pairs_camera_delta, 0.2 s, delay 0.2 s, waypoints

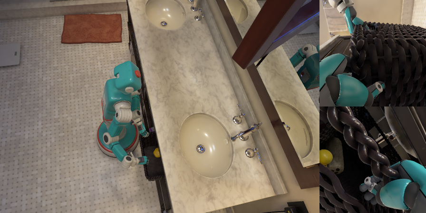R -90 355 1480, 28 33 90, 93 -33 -17, 0, tips 9 40 76, 15 29 81, 3 26 80, -8 28 80, -18 32 72. L -96 197 1549, 55 57 61, -2 -72 69, 2, tips 10 -27 79, 12 -40 81, 3 -40 81, -9 -39 80, -19 -41 72. Camera 1679, 9 -43 -90

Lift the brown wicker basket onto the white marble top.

R: position x=+0 y=+0 z=+0 rotation rx=+0.1 ry=-0.1 rz=+0.1 thumb thumb_x=-2 thumb_y=-9 thumb_z=+5 index index_x=+1 index_y=+3 index_z=+0 middle middle_x=-1 middle_y=+3 middle_z=+2 ring ring_x=+0 ring_y=-1 ring_z=+1 little little_x=+0 little_y=+0 little_z=+0 | L: position x=+1 y=+11 z=-6 rotation rx=-0.5 ry=+0.3 rz=+0.2 thumb thumb_x=-1 thumb_y=+1 thumb_z=+1 index index_x=+1 index_y=+0 index_z=+0 middle middle_x=+0 middle_y=+1 middle_z=-1 ring ring_x=+1 ring_y=+1 ring_z=+0 little little_x=+1 little_y=+1 little_z=-1
